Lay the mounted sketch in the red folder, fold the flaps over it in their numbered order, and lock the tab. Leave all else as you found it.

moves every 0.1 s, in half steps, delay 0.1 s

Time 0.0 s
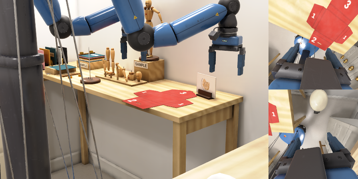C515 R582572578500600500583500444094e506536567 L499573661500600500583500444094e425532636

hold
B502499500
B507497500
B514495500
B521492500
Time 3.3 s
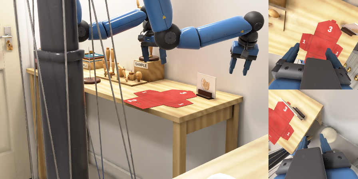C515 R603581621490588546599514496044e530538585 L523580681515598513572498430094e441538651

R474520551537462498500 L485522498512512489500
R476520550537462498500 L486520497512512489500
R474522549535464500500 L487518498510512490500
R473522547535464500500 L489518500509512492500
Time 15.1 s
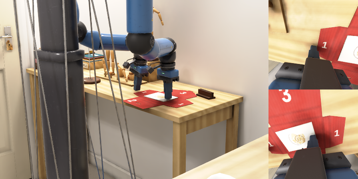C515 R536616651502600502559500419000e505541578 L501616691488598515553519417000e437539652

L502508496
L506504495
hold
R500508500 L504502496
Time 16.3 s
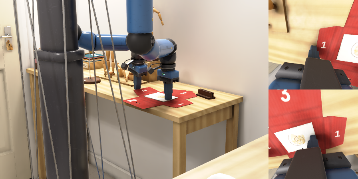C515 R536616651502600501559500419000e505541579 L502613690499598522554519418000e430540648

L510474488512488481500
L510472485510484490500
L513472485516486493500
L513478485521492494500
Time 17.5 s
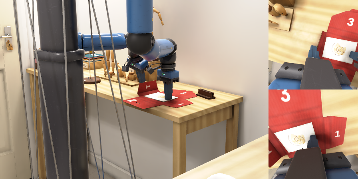C515 R536616651502600501559500419000e505541579 L510602679522589540567516427000e419541644

L531512463472514482500
L528520466471516481500
L525528471472518482500
L519532477472520482500
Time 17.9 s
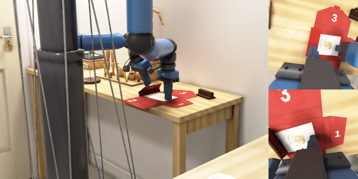C515 R536616651502600501559500419000e505541579 L516605672535591521560495420000e417541643

L513528485472520482500
L504522493474518483500
L499516499474518483500
R503504497 L499514501475518482500
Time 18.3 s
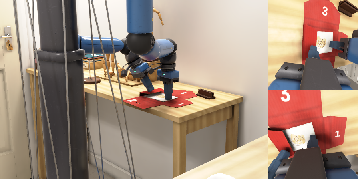C515 R536616651502600501559500419000e505541579 L518611668548587496546471416000e417541643

R516486488497498497500 L499510501475518482500
R533466474492498494500 L499506501477518484500
R557470455486496494500 L499506501486512491500
R576486440483496494500
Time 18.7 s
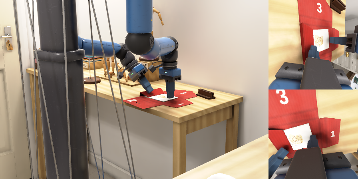C515 R540613649504600499560497420000e505541578 L518612668558577473529449419000e420541644

R583494436485496492500
R579498441485494492500
R555510457486496494500
R533520474490498495500
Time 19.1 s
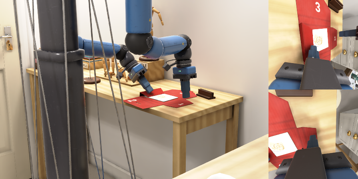C515 R557611635508599488562485423000e504541579 L518612668558575470527447420000e420541645

R516516488
hold
hold
hold
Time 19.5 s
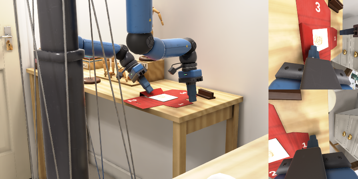C515 R561614631510598483563481424000e505541580 L518612668558575470527447420000e420541645

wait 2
R501502504
hold
R501500501
hold
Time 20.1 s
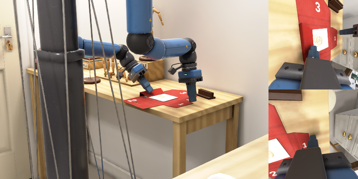C515 R561614632511598484563481424000e505541581 L518612668558575470527447420000e420541645

hold
R500510500499500499500
R500518500
R500518500
R499512501
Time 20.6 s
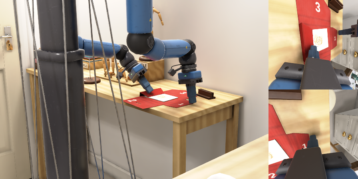C515 R561616631511598483562480425000e506541581 L518612668558575470527447420000e420541645

R498506504
R496504507
hold
R497502506
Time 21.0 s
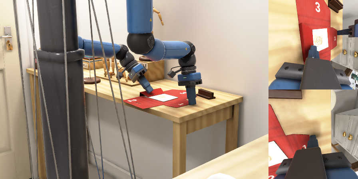C515 R561617632511598483562479424000e506541581 L518612668558576470527447420000e420541645

R497498506
R498492504500498500500
R498488504503498497500
R497486503506500495500
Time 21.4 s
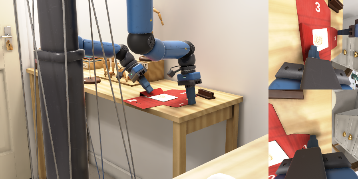C515 R560616632512598483562479425000e506541581 L518612668558576470527447420000e420541645

R497486503513500488500
R496484504519498482500
R493482507523500478500
R493480510522504477500
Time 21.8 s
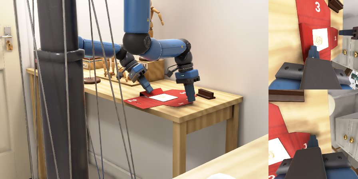C515 R560613633521597491561480423000e501541575 L518612668558576470527447420000e420541645

R494476508512512486500
R493474510497518497500
R492478512483518505500
R491484514474514513500
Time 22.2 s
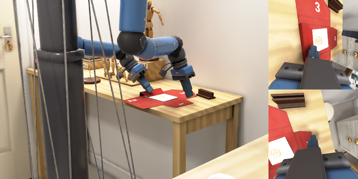C515 R558608635531595497552480417000e499540569 L518612668558575470527447420000e420541645

R493492510475510515500
R494498505481506515500
R491496511491502514500
R487492518501500510500
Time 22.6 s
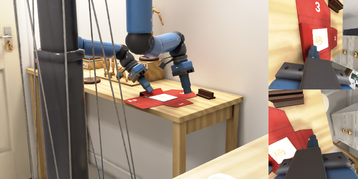C515 R556606637521596479548471417000e505541580 L518612668558575470527447420000e420541645

R481490526508500509500
R476492533515500510500
R473496539519498512500
R472504543522494515500
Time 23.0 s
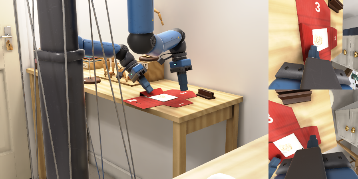C515 R552604642513598484550479416000e507541582 L518612668558576470527447420000e420541645

R472512540521494513500
R475520534515494510500
R481526529511494509500
R485528525511492506519
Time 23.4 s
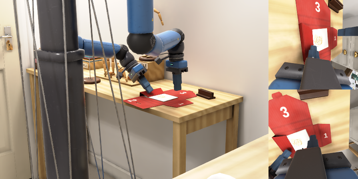C515 R546606651504600498554496416000e506541581 L518612668558576470527447420000e420541645

R489524518510492505500
R492520512508494506538
R491512514
R491504517500500500540
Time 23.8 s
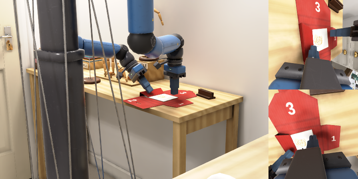C515 R543612655500600506559505419007e507541582 L518612668558576470527447420000e420541645

R491500519499500499535
R489500518499500499539
R489502518
R489502518500500500529
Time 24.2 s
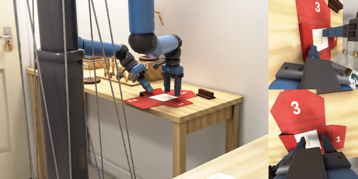C515 R541612659500600505559504419072e508541585 L518612668558575470527447420000e420541645

R491500519500500500500
R491500519497500500500
R489502518
R489502518499500499500
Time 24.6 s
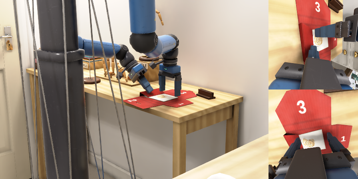C515 R539612663501600504559503419094e509541587 L518612668558576470527447420000e420541645

R494506511497500497500 L500504500
R500512503494500497500 L500502500
R501512501 L500500500
R501508501 L500500500
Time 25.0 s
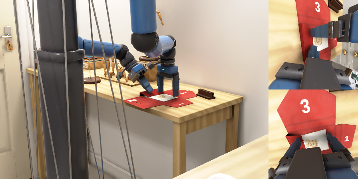C515 R537614665502600502559500419094e510541590 L518612668558576470527447420000e420541645

hold
hold
L500504500
R503502497 L499508501500498500500
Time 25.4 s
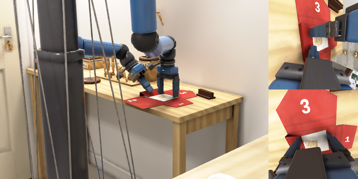C515 R537615665502600502559500419094e510541590 L518612668558576470527448419000e420541645

R510484490497500497500 L500510503
R521470475493498496460 L500512500
R539476450489496494460
R555492427487496495460 L500510500
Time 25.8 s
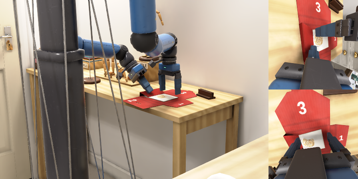C515 R540610661504600499560497420094e510541589 L518612668559575471528447420000e420541645

R561500416487496495500
R561502413486496494500
R560502417486496494460
R555504424488496492460
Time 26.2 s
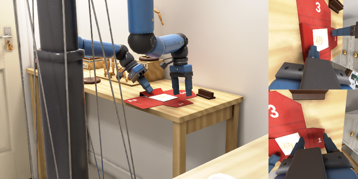C515 R553610643508599490562487423060e507541582 L518612668559575471528447420000e420541645

R542512445489498494460
R524522467492498497462
R512516486
R504506499
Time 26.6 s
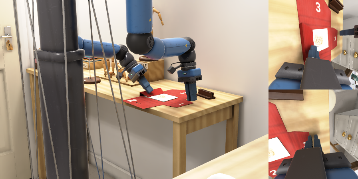C515 R561613632511598483563480425002e505541580 L518612668559575471528447420000e420541645

hold
hold
R501510501
R503520503
R503520503
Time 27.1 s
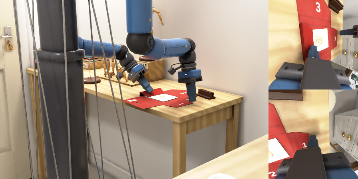C515 R561614632511598483563480425000e505541581 L518612668559575470528447420000e420541645

R501514501501500499500
R498508504
R496504507
R494504508
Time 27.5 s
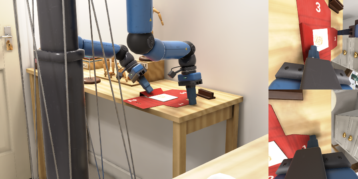C515 R561617632512598484563480425000e506541581 L518612668559575471528447420000e420541645

R496504507
R497498506
R497494506
R497490506503500500500
